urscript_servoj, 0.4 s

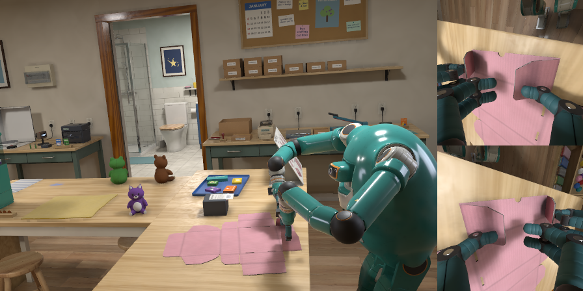R joints 65 58 -61 118 88 -60 -23, 381 -55 60, -2 53 -85, -2 85 53, 38, tips 0 -27 130, 12 27 131, -12 28 130. L joints 56 57 -50 120 83 -67 -22, 378 68 58, 1 -53 -85, -2 85 -53, 36, tips 0 26 130, 12 -28 130, -12 -28 130. Torso joints 477. Base. Camera 523 1587 732, 6 -98 -21, -100 -4 -8
servoj([1.1385, 1.0189, -1.0566, 2.0679, 1.5304, -1.0520, -0.4097]) # right
rq_move(178) # right
set_thumb([0.000, -0.027, 0.130]) # right
set_index([0.012, 0.027, 0.131]) # right
set_middle([-0.012, 0.028, 0.130]) # right
servoj([0.9791, 0.9904, -0.8721, 2.1020, 1.4554, -1.1692, -0.3782]) # left
rq_move(182) # left
set_thumb([0.000, 0.026, 0.130]) # left
set_index([0.012, -0.028, 0.130]) # left
set_middle([-0.012, -0.028, 0.130]) # left
set_torso([0.477])
set_base([0.000, 0.000, 0.0000])

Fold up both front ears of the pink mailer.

servoj([1.0440, 0.9895, -1.0659, 2.0210, 1.5422, -0.8938, -0.5217]) # right
rq_move(176) # right
set_thumb([0.000, -0.029, 0.131]) # right
set_index([0.012, 0.028, 0.131]) # right
servoj([0.8657, 0.9532, -0.8607, 2.0577, 1.4491, -1.0173, -0.4868]) # left
rq_move(175) # left
set_thumb([0.000, 0.028, 0.130]) # left
